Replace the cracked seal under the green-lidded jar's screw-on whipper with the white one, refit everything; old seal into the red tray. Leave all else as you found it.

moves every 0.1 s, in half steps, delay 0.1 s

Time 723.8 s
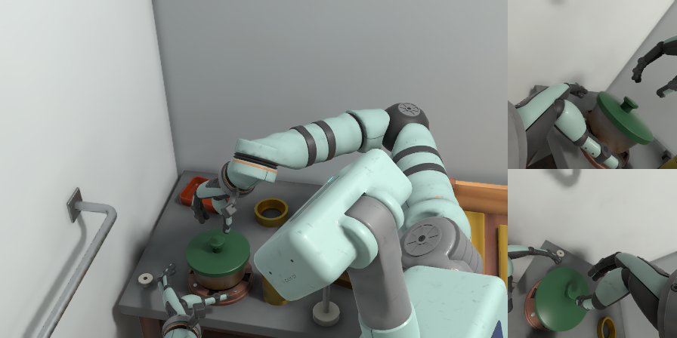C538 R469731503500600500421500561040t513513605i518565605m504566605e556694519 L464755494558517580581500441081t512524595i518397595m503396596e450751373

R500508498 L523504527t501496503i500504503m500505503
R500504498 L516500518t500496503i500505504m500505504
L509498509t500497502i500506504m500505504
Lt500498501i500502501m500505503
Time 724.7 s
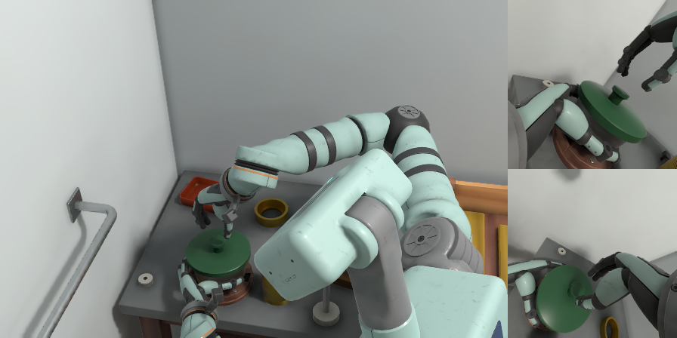C538 R469734503500600500421500561040t513513605i518565605m504566605e557695519 L468756500557517580582500442081t513516600i518401598m503403602e455751378

R503504496 Lt500499501
R503514496 Lt500499501m500501500
R502526498 Lt500498501
R502536498 Lt500498501
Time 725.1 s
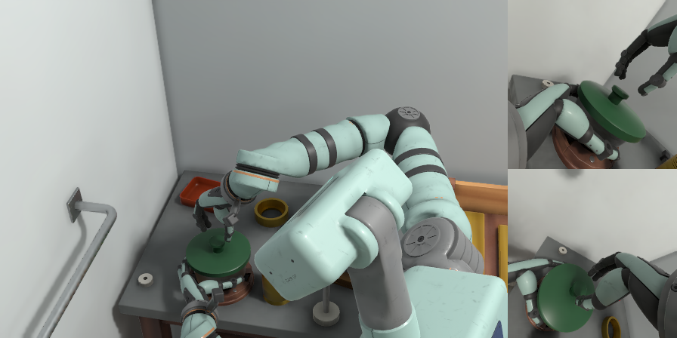C538 R469737503500600500421500561040t513513605i518565605m504566605e557697519 L468756500557517580581500442081t513515601i518401598m503403601e455751378

R502532498 Lt500498501
R503524496t500502500i500499500m500498500 Lt500500501
R501516496t500506500i500495500m500495500 Lt500491502i500508503m500505501
R500512498m500495500 Lt501473504i500519506m500511502
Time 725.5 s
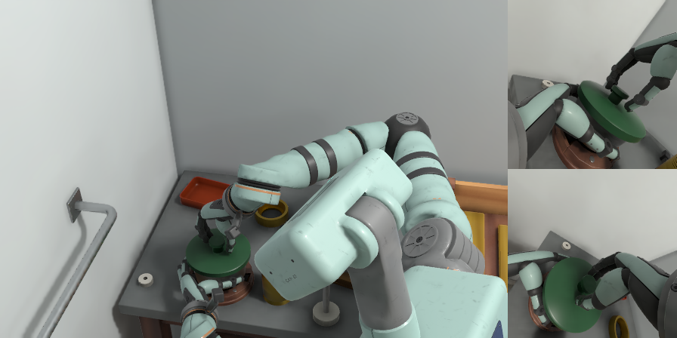C538 R470744503500600500421500561037t513514605i518564605m504563605e557700519 L468756500557517580581500442081t512514602i518401598m503403601e455751378

R500506498t500505500i500495500m500496500 Lt502457501i499528506m500517502
Rt500505499 Lt502458501i499528506
Rt501513498i500494499m500496499 L502496498t502458500i500529506m501518503
Rt502520495i500489497m500494498
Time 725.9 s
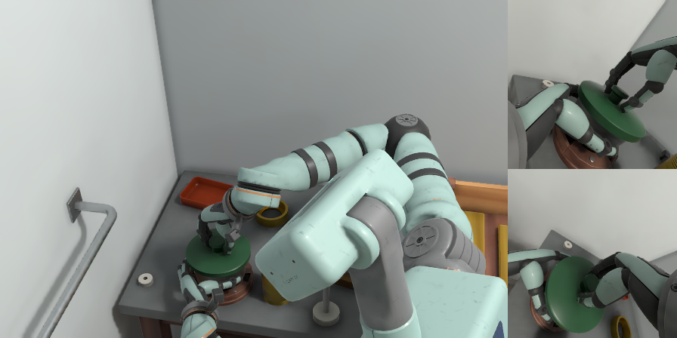C538 R470744503500600500421500561027t513519604i518558605m504559605e557700519 L468756500557517580582500442081t512511602i517403599m503405601e455751378

Rt502521494i500488497m500493498
R500498498t502516495i500490498m500494499
R500494500i499490497
R500492500t501516495m500497499 L502498498
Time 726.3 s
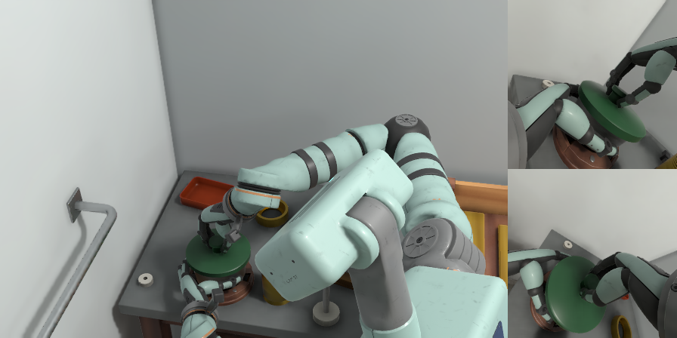C538 R470744503500600500421500561015t513526603i518554604m504553604e557700519 L468756500557517580582500442081t512511602i518403599m503405602e455751378

Rt501517495i499489497m500496499
L502500498
L502502498
R500492498 L502504498
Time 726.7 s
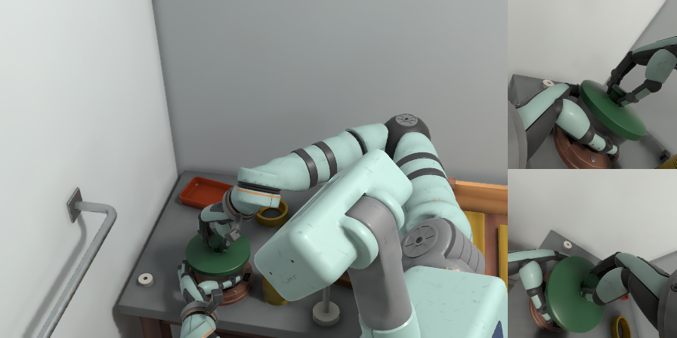C538 R470744503500600501421499561014t513527604i518554605m503553604e557700519 L468756500557517580581500442081t514510603i518403599m504404602e455751378

R500492498
R500490498 L502504500
R500488498
R502486498i499487495
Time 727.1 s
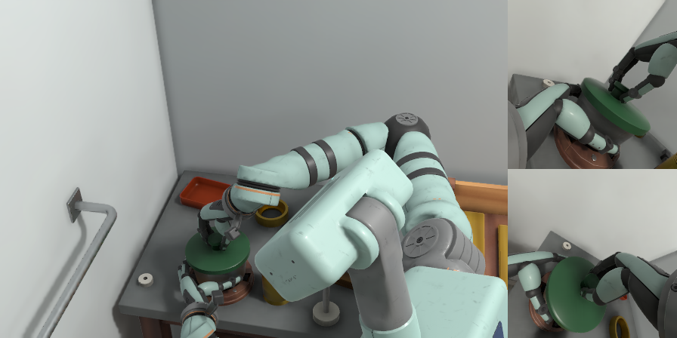C538 R469742503500600501421500561014t513527604i518555605m503553604e557699519 L468757500557517580581500442081t515510603i519403599m505404602e455752378

R502486500
R500484500
R500482498
R500482498
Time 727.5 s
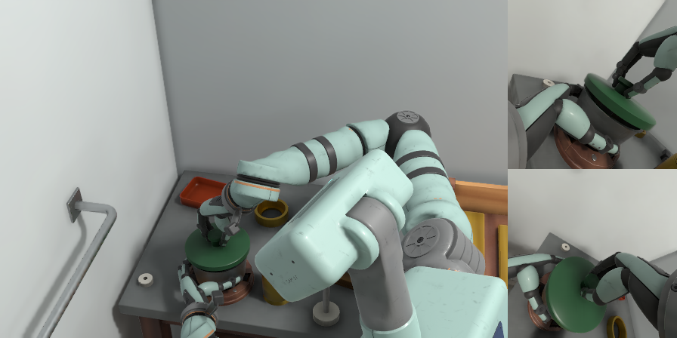C538 R470740503500600500421500561014t513527604i517554605m503553604e557698519 L468757500557517580581500442081t515510603i519403599m505404602e455752378

R502482498
R502486500
hold
Lt498459499m498519502
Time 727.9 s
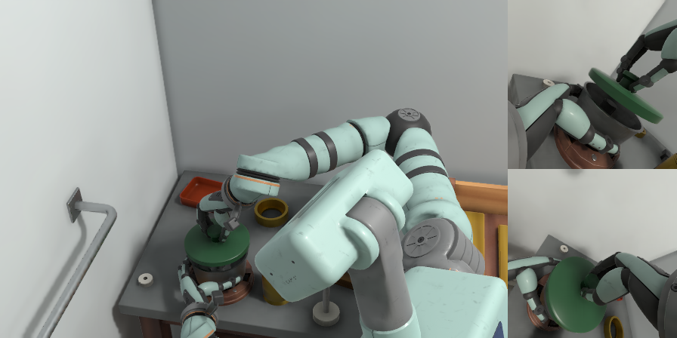C538 R470738503500600500421500561014t513527604i517554605m503553604e557697519 L468757500557517580581501442081t515510603i519403599m505404602e455752378

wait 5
R498498500
hold
R500496498
R502496498 Lt497460499i498530506m499519502
R500496502t501513496i500490497 Lt496466501i498526506m499516503
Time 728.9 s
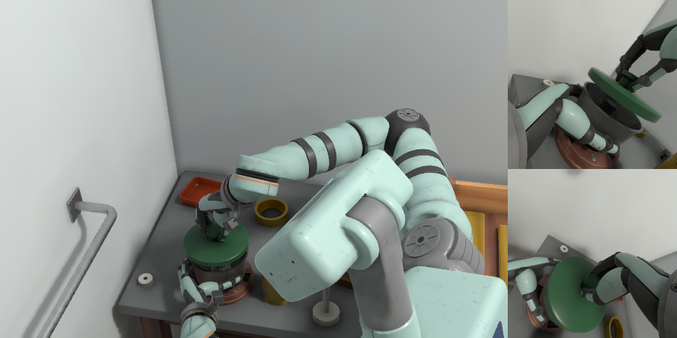C538 R469738503500600500421500561014t513527604i517554605m503553604e557697519 L468757500557517580581501442081t515510603i519403599m505405602e455752378

R494492513t501511496i500491497 L502502500t495475502i498520506m499513503
R486488528t501510497m500497499 L502500500t495481502i498516505m499511502
R475482549t501509497 Lt495486502i498514505m499510502
R465478568t501509498i500492498 L502500500t495488501i499512504
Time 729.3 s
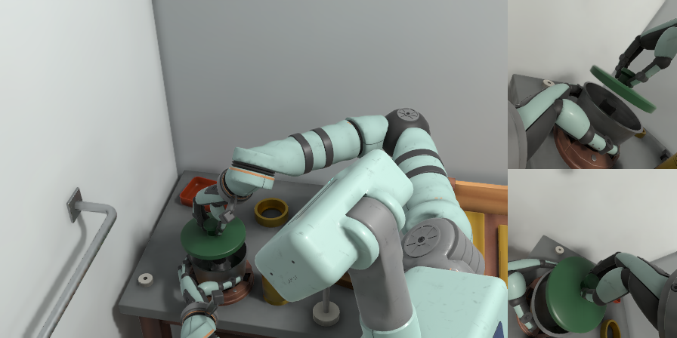C538 R467736508500600500421500561014t513527604i517555605m503553604e556697519 L468757500557517580581500442081t514511603i519402599m504404602e455752378

R460476577t501508498 Lt495490501i499511504m499509502
R459482581 Lt496490501i499510504m499508502
R459500579m501498499 Lt496491502
R465524570e466516498 Lt496492502i499509504m500507502
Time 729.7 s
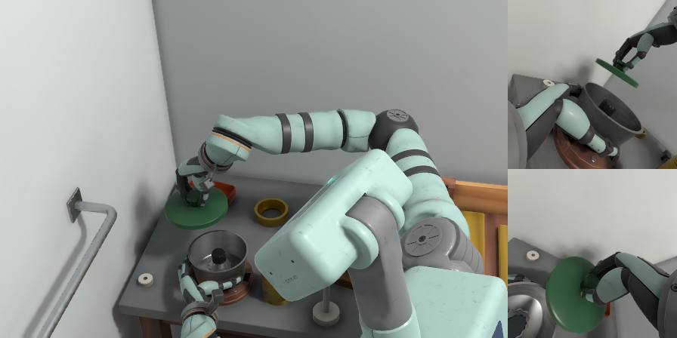C538 R457734528501600500421501561015t513526604i518554605m503553604e550698519 L468757500557517580582500442081t514512602i519403599m504405602e455752378

R476554547t501508498 Lt496492502
R486578526 Li499508503
R494590511 Lm499506502
R500584502 Li499507502m499505501
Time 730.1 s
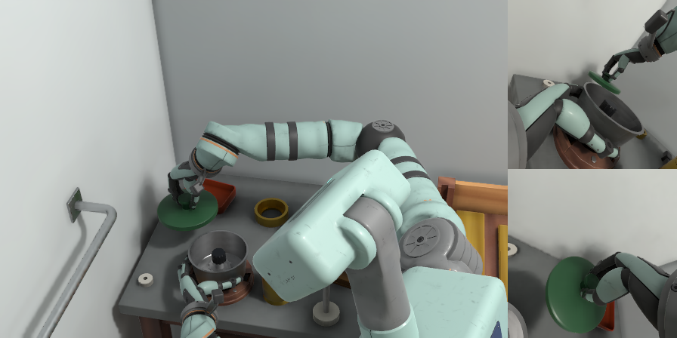C538 R453747535501600500421500561015t512526604i518554605m504553604e547702519 L468757500557517581582500442081t513513601i519403600m505405602e455752378

R503566496
R503546496 Lt497492502
R503530496
R501516496
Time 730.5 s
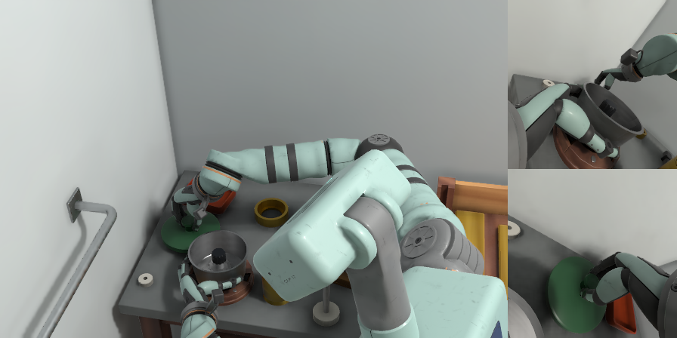C538 R453761535500600500421500561015t512526604i518554605m504553604e546710518 L468757500557517580582500442081t513513601i519403599m505405602e455752378

R500508498
R502504498t501505499i500496499m500498499
R502502498t500501500i500499500m500499500
R502502498t500499500i500501500m500501500
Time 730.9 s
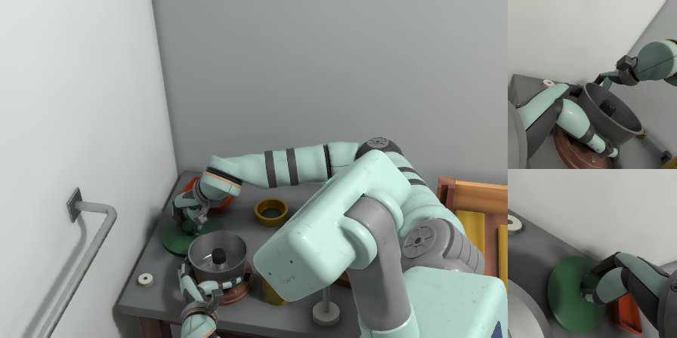C538 R453763535500600501421499561016t513526604i518555605m504553604e546711518 L468757500557517580582500442081t513513601i519403599m505405602e455752378

Rt500499500i500502500m500502500
Rt500498500i500503500m500503500
Rt500497500i500503500m500503500
Rt500490500i500509500m500508500
Rt500486501i500512501m500509501
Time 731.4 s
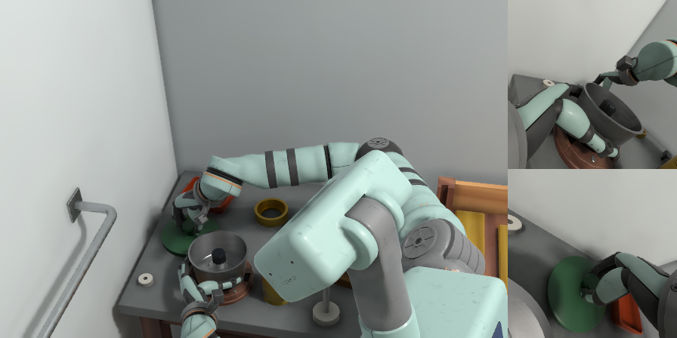C538 R453763535500600501421500561018t513525603i518556605m504556604e546711518 L468757500557517580582500442081t513513602i519403599m505405602e455752378

Rt500484501i499513501
Rt500486501i499511501
Rt500490500i499509500m500502500
R500498498500502500500t500495500i500505500m500501500 Lt498495501i498505502m499505501
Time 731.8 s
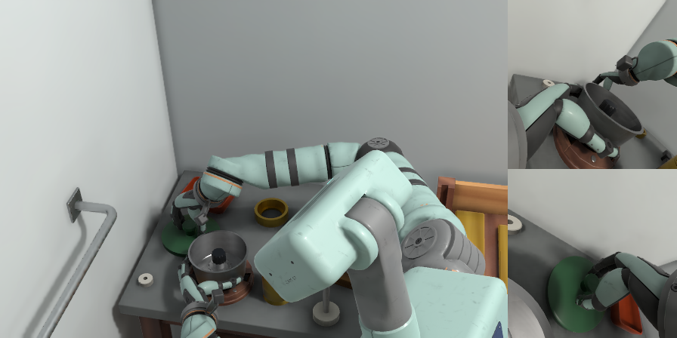C538 R453763535500600501421499561043t513510604i517567605m504564605e546711518 L468757500557517580582500442081t513513602i519403599m505405602e455752378

R500486498500506500500t500501500i500502500 Lt498496501m499504501
R502468498500514500500t500508500i500496500m500499500 Lt498498500i499504502
R502446498500524500500i500495500 Li499503502m499503501
R501428496500530500500t500502500i501499500 Lt498498500
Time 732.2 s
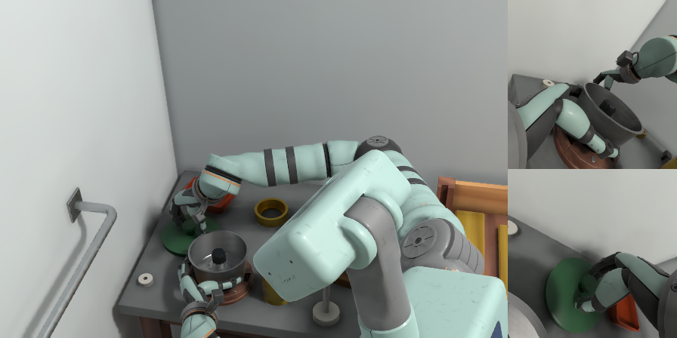C538 R453759536500600500426500567042t513512604i517568605m504564605e545708518 L468757500557517580582500442081t514514601i519402599m504405602e455752378

R501414496500532500500t500501500i501497500
R503406494500534498500t500503500i500497500m500499500e474442497 Lt498499500i499503501m499503501
R506402489500534498500t500501500i500499500m500501500
R511408475500534500500i500499500m500501500
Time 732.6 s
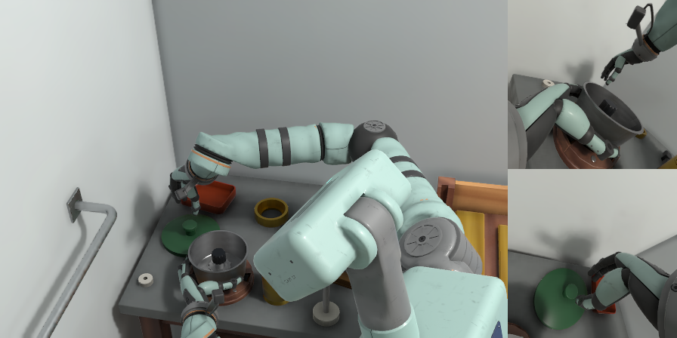C538 R453740535500600500445500583036t513515604i518565605m504563605e542696518 L468757500557517581582500442081t514514601i519402599m504404602e455752378

R522430454500534500500e487444492
R533456436500534500500e495448493
R540484423500534498500e493450491
R543508415498534498500e489460491
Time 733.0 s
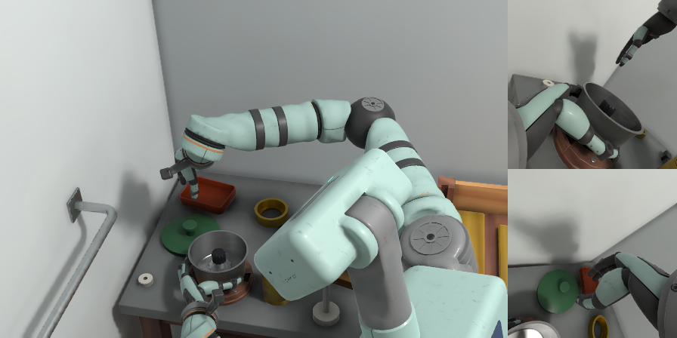C538 R458728526499600501465499594037t513515604i518564605m504564605e541687517 L468757500557517580582500442081t513514601i518402599m504404602e455752378

R544516413498534498500e479462487
R541528419498534498500e472470486
R530544437500532498500e462482485
R521550460500528498500e461496487 Li499502501m499502501
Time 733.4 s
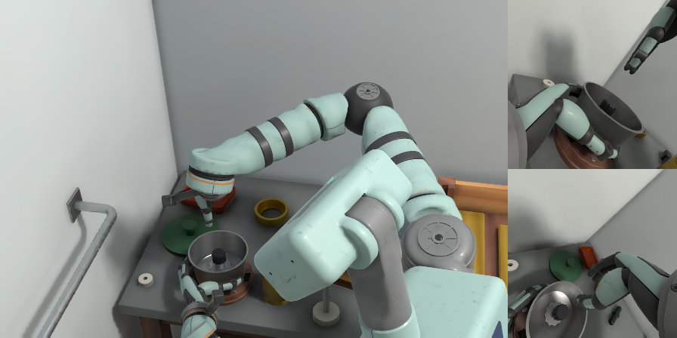C538 R467733507499600501493499600037t513515604i518564605m504564605e536678513 L468757500557517580582500442081t513514601i519402599m504404602e455752378

R511540479498522498500e469508492 Lt500499501
R505524491498514500500
R503512496
hold
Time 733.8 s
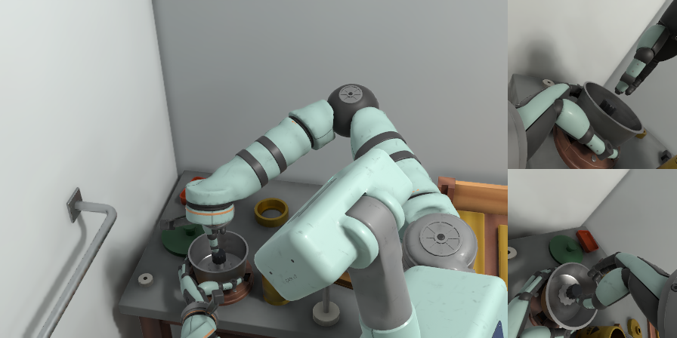C538 R469741503500600500508500600037t513515604i518564605m504564605e532679512 L468757500557517580582500442081t513514601i518402599m504404602e455752378

hold
Lm500502500
R500496498e493482493
Re488454480 Le498500500
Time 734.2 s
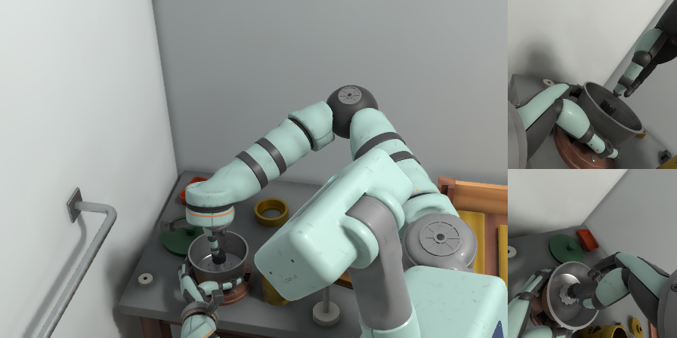C538 R469742503500600500508500600037t513515604i518564605m504564605e532677512 L468757500557517580581500442081t513514601i518402599m504404602e455752378

Re486436472
Re482438467 L503496496
Re479436461 Li499502501
Re476436454
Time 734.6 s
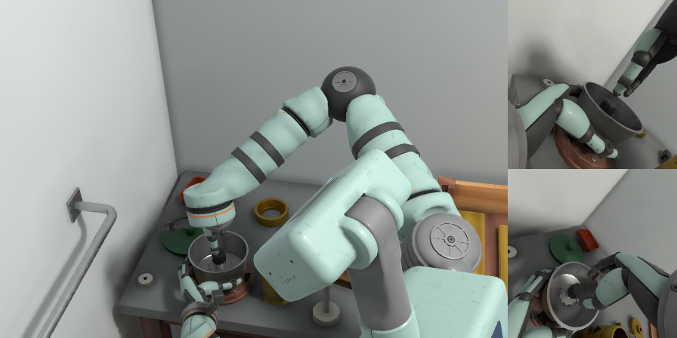C538 R469742503500600500507500600037t513515604i518564605m504564605e529663505 L468757500557517580581500442081t513514601i518402599m504404602e455752378

Re472438448
Re469442442
Re468444435
Re469458442 Lm499502501
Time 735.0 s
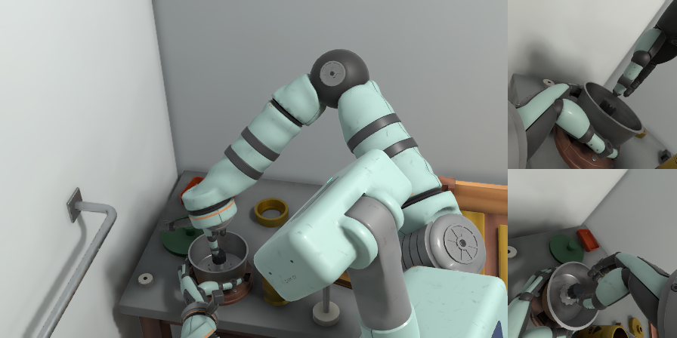C538 R469742503500600500507500600037t513515604i518564605m504564605e524649492 L468757500557517580581500442081t513514601i518402599m504404602e455752378

hold
hold
hold
R502506498500512500500
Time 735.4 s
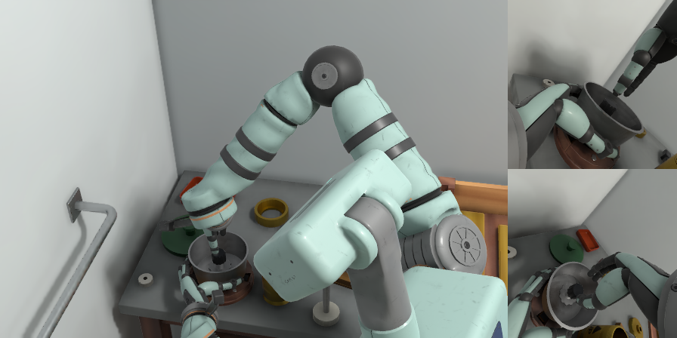C538 R469741503500600500507500600037t513515604i518564605m504564605e522646489 L468757500557517580581500442081t513514601i518402599m504404602e455752378

R504514497500524500500e480528512
R503520496500532500500e479542523
R502524498500540500500t500502500i500498500m500498500e476552527
R502516498500566500500t500507499i500495499e474564531 Lt500498500
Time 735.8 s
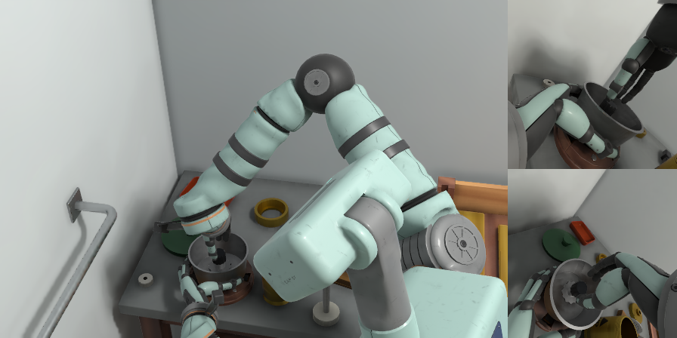C538 R470746503500600500531500595037t513515604i518564605m504564605e518654492 L468757500557517580581500442081t513514601i518402599m504404602e455752378

R502506498500594500500t500501500i500498500e469564522
R502502498500608500500
R503502496500608500500
R503502496500608500500i500501500
